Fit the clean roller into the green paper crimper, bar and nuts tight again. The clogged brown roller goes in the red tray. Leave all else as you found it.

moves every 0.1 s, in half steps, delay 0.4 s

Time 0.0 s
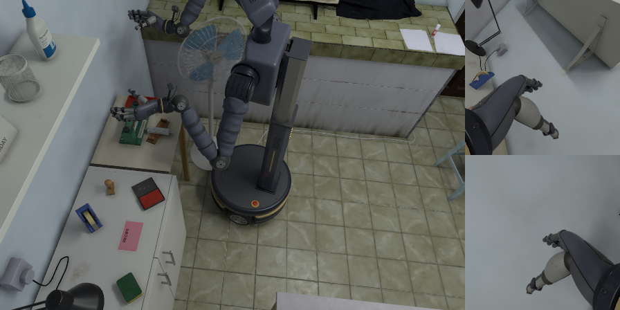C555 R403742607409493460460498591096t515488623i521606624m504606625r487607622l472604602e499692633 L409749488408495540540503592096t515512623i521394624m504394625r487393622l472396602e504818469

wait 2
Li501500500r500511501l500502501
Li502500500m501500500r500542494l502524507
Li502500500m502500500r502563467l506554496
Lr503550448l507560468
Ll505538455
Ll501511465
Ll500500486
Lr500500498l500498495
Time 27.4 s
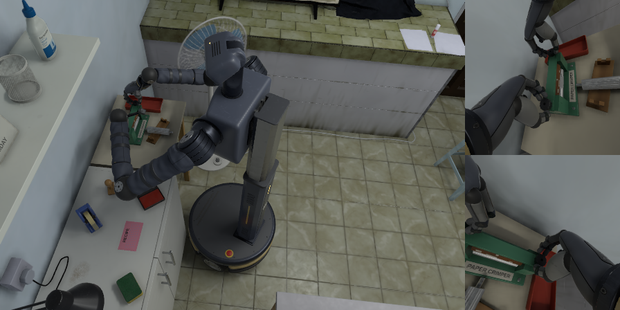C555 R395825558500600500404500527029t517524624i524567625m507569625r490540563l479539557e491799579 L392825516500600500541500409030t513476624i524431625m506431626r491460564l479461558e417793417

R465504513t498520497 L482504531t501488498
R466504491t504522496 L470504517t499488498
R473502473t506515497 L466502499t496491498
R488498467t504505499i500501500l500500501 L467498483
R504496469t502495502i500502500r500500501 L476498475t495500500e494488480
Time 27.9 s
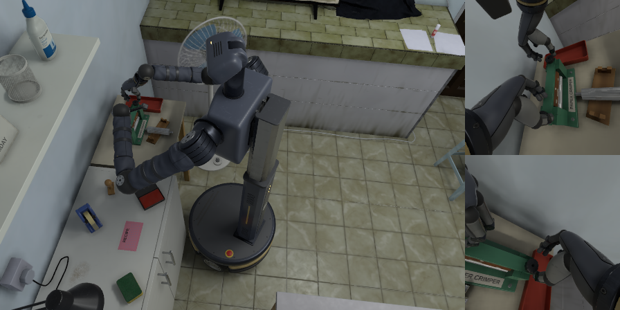C555 R390825564501600500404501527031t510523623i524567625m507569625r490540563l479539557e488797579 L392825524500600500541499409033t518479625i524431625m506431626r491460564l479461558e416794425

R514498477t500490503m500501500r500500502l500500502 L489500472t495505501
R521500484t499490503m500501501 L503502472t497507502
R527500497t498491502 L515502476t498509502
R530502509t497491502r500500501 L525502484t500511502
R524502522t496491502 L531502496t503511502
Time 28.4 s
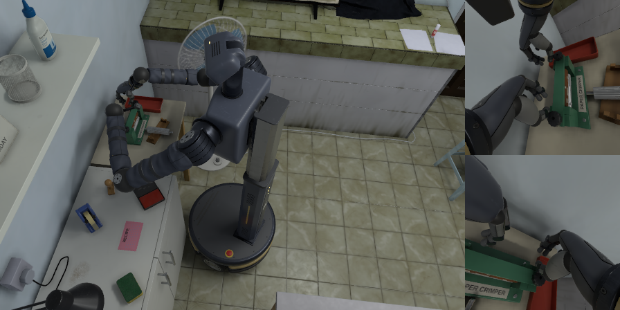C555 R388825556500600500404500527022t517532622i524569625m507569625r490540565l479539558e485797575 L385825520500600500541500409020t513466622i524431625m506431626r491460564l479461558e415792423

R516502535t494492501 L535500513t506509502
R503502541t491494500 L528500525t509504502
R490502540t490501499 L517502534t510499501
R477502527t491508499 L499502534t509493500
R469502511t496512499 L483504528t505489499
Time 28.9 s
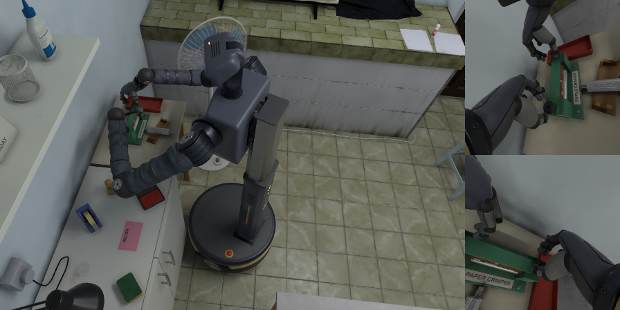C555 R393825559500600500404500527039t520516625i524569625m507570625r490540566l479539559e489799578 L391825518500600500542500409037t508484624i524431625m506431626r491460564l479461558e416793419

R467502490t500512499 L472502511t501488499
R475500476t504512499 L468500499t498490499
R485498467t508510500 L470500486t494493499
R498500463t510504500 L475500476t492498499
R513502468t510498501 L486500468t492502500
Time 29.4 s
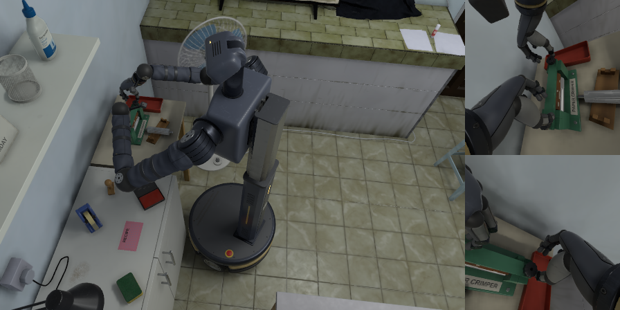C555 R388825563500600500404501527035t505519624i524569625m507570625r490540566l479539559e487797577 L390825525501600499541499409032t522478625i524431625m506431626r491460564l479461558e415793426

R525502479t508494501 L501502468t493507501
R528500496t505492502 L516502473t495510502
R528500510t501491502 L528502484t498512502
R521500522t498492502 L532502498t502512502
R514500532t496493501 L534502511t506509502
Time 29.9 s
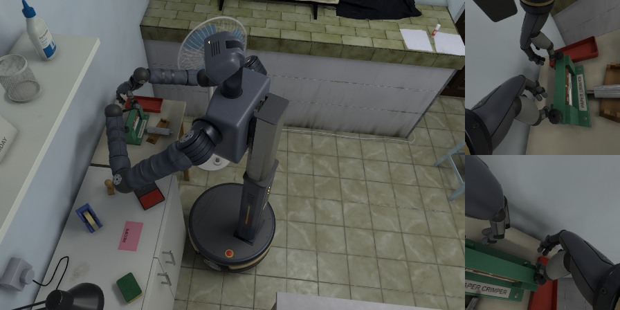C555 R388825556500600500404500527022t518532623i524569625m507570625r490540566l479539559e486798575 L385825519500600500542500409020t513466622i524431625m506431626r491460564l479461558e415792422

R502500537t492495500 L528502525t509504501
R490502540 L516502532t510499501
R476502530t490505499 L499502534t509494500
R468502514t490513499 L484502530t505489499
R466500491t496516499 L472502516t501488499
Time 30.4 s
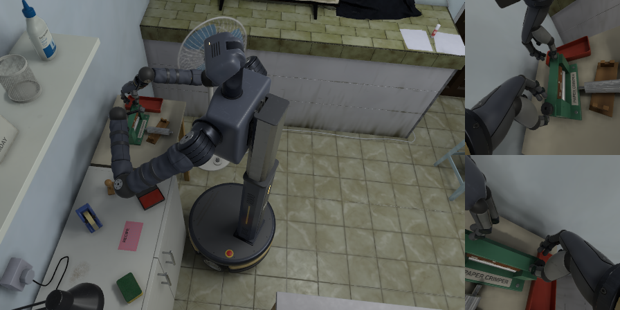C555 R393825559500600500404500527038t524516625i524569625m507570625r490540566l479539559e490799578 L392825518500600500541500409039t508485624i524431625m506431626r491460564l479461558e416793420

R469500475t501516499 L466502499t498488499
R484500465t506513499 L469500485t495493499
R497498462t509507500 L476500475t494498500
R511498469t509500501 L489500469t494503500
R523498480t507496501 L505502471t496506501
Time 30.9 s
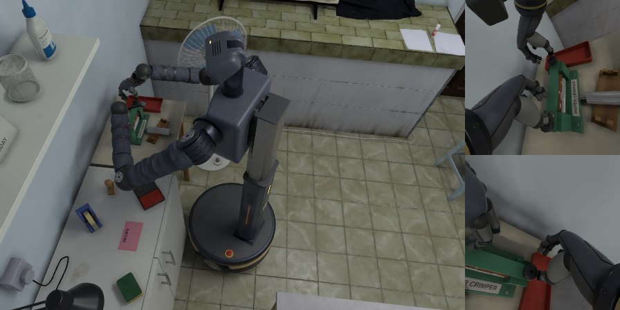C555 R387825562501600500404501527031t506524624i524569625m507570625r490540566l479539559e486797576 L388825525501600500541499409027t521474624i524431625m506431626r491460564l479461558e415793426

R528498499t504495501 L518502476t498508501
R527500511t501494501e522504519 L527500487t501508502
R521500525t499494501e520498523 L530500502t503505501
R512500530t496496500 L530500514t505502501
R499500534t494499500 L524502525t506498500
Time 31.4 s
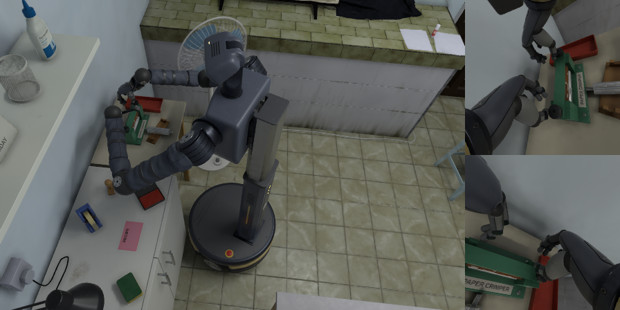C555 R390825556500600500404500527025t519530624i524569625m507570625r490540566l479539559e487799575 L386825518500600500541500409027t510473623i524431625m506431626r491460564l479461558e415792420

R485502531t494504499 L514502532t506494500
R473502520t496508499 L494502530t503491499
R466500503t500509499 L480502525t500491499
R469500485t502507499 L472500509t498493499
R477500472t504505499 L471500495t496496500
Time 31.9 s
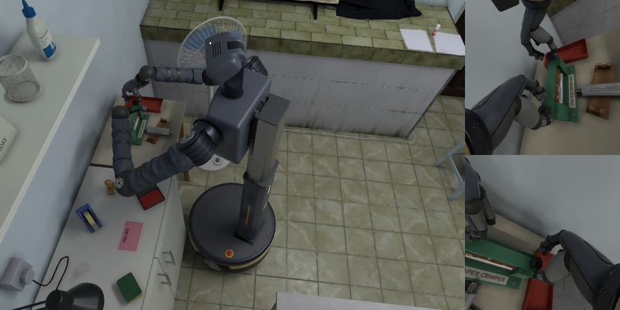C555 R392825563500600500404500527036t513519625i524569625m507570625r490540566l479539559e490798579 L393825522500600500541500409035t517481625i524431625m506431626r491460564l479461558e416794422

R489498464t506502500 L474500486t496500500
R500500464t506498501 L479500478t495504500
R513502472t504494502 L490500473t496506501
R522502483t502494502 L505502471t498508501
R525498498t500494501 L518502476t500508501
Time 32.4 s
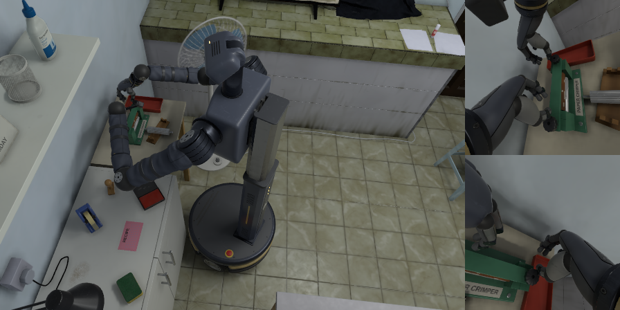C555 R386825559500600500404500527023t514531622i524569625m507570625r490540566l479539559e485796576 L386825523500600500541500409022t515468623i524431625m506431626r491460564l479461558e415793426

R527498509t499494501i500502501m500501500 L527500483t502509501i500498500m500498500
R532498513t497495500i500502500 L529498486t504506501
R532496513t496500500i499496500m500495500l500500501 L527496487t505501501i500504500m500505500r500500502l500500501e504498476
R520498509t497507499i499496499m500497499 L516498492t504487498i500505499m500506498r500500501
Rt500522495i499490498m499491497r500501498l500500499 Lt504471492i499512497m500513495r499499498l500499499
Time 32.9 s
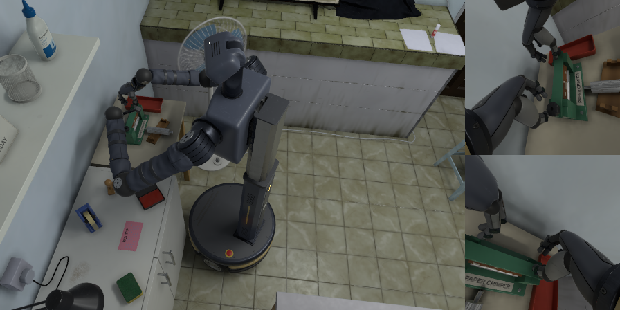C555 R391825556500600500404500527031t520524625i524570625m507570626r490540566l479539559e488799576 L388825517500600500541500409032t510478624i524431625m506430626r491460564l479461558e416793419

R499502498t499503500i500498500m500498500r499500500l501500500 L501502497t500497500i500501500m500501500r500500501l500500501
Rt500508498i500496499m500495498 L499500498t500491498i499505499m500506499r499500500l501500500
R499494498t502521493i499490497m500488496r500500498l500501498 L500494500t502476492i498513496m500513495r500500498l501500498
R499490498t503523492l501500497 L500490500t504464484i497519493m499519491
R500490500t502521493m499488496r500500497l501500497 Lt503468487i498516494m499516492r500500497
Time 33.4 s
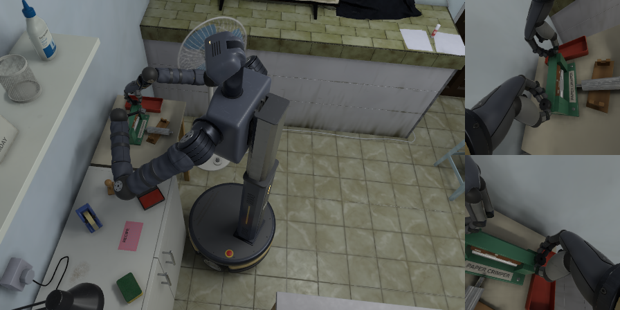C555 R396825558500600500404500527025t515527624i524566625m506567625r490540565l479539559e492800579 L392825515500600500541500409024t515473624i524434625m506434625r490460565l478461559e416792416

R500494500t502519494r500500497l501501498 L499496498t502471489i498516495m500516494r500500497l501500498
Rt501517495i498492498m499489496l500500498 Lt502475491i498515496m501514495l501499498
Rt501515496i498493499m500490497r500500497l500500498 L500498500t501479493i498511497m501511496r500500497l500500498
Rt501514496i499495499m500492497l500500498 Lt500485496i499508498m500508497r500499497l500500498
Rt501512497r500501497l500501498 Lt500490498i499505499m500506498l500500498
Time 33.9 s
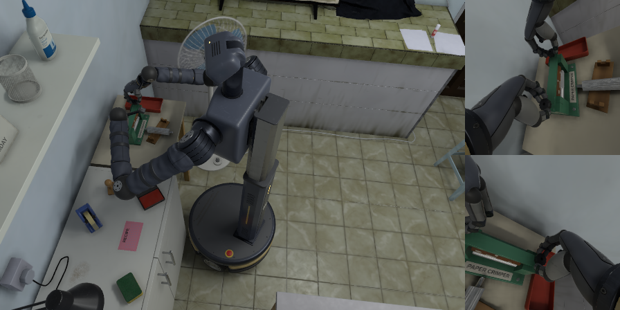C555 R396823558500600500404500527022t516529624i524565624m506566625r490540562l479540556e491799579 L392823515500600500541500409020t516471624i524436625m505436624r490460562l479461556e416792416

Rt500510498i499496499m500494498l500501498 Lt499493499i499504499m500504499r500499498l500499498
Rt500509498i499497499r500501498l500501498 Lt499495499i499502499m500503499r500499498
R500496500t500508498i499498499m500495498r500501498 L502498499t499497499i499501499m500502499r500499499l500499499
R504484499t500507498m500496498l500501499 L503486498500498500500t500498499i500501500r500499501l500500501
R512472500r499501499 L507472493500496500500t500496499i500502500m500503499r500500502
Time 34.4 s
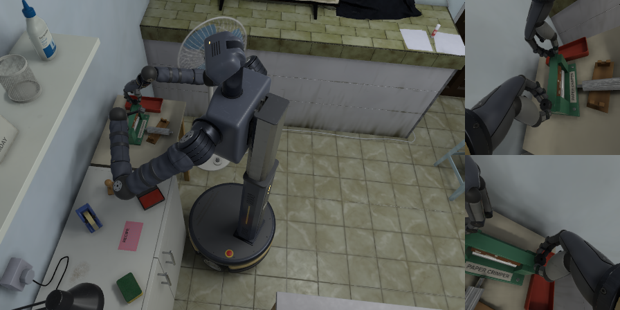C555 R396823558500600500404500527023t516527624i524565625m506566625r490541558l479540553e491799579 L391823515500600500541500409023t515473624i524435625m507435625r490459558l479460553e416792416

R543476503500498500500t500510497i500497499m500495498r499502500 L529476479500490500500t500492498i499505499m500505498
R576490507500496500500t501514497i500495499m500493498 L554490465501482502500t501485496i499507498m499508497r499500500
R599502509500496500500t501517495i499493498m500491497r500501500e581516543 L570504454503472501500t501484496i499507498r499499499l500499499
R608514511500494500500t501520494i499491498m500489496 L574518452502468499500t501484496i499508498m500508497r500499498
R599540509500494500500t501521493i499490497m499488495 L562548460502466499500r500499498l500499498
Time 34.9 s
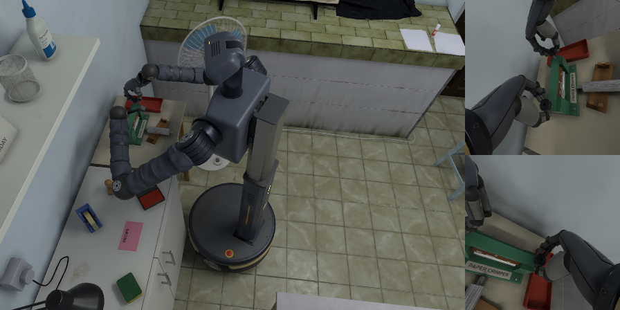C555 R400819558500600500403500526023t516527624i523565625m506566625r490542556l478542551e493799581 L394819513500600500545500411023t515474624i524435625m507435625r490458559l478459553e416791414

R584564508500494500500 L545574471502466499500t501486496
R564586506500494500500t501516495i499493498m500490496 L532588479500468500500t501487497i499506498
R547596505t500511497i499496499m500492497r500500499 L523590485501470502500t501488497m499507498
R531584504499496498500 L517576489501476502500t501489497i499505498m499506498
R520564501t500511497m500493498 L510556493500484500500t501490498e525520498
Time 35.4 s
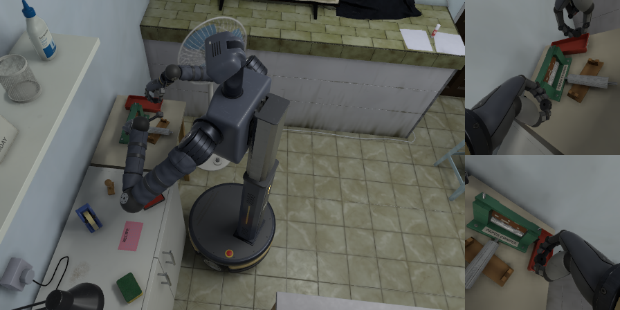C555 R427829561499600500402499521021t516529624i524564625m506566625r490543556l478542551e518804590 L412831501500600502571502430022t515473624i524436625m507436625r490457556l478458551e426799404

R512546500500498500500i499496499 L505538497500492500500i499504499m500505498
R504532499t500508498i499497499m500495498 L502526499t500492498m500504498
R501516502t500503500i500499500m500498500 L500514500t500497500i500501500m500501500
R500506500t500499500i500501500m500501500 L500506500t500501500i500499500m500499500
Rt500498500i500502500m500502500 Lt500502500i500498500m500498500
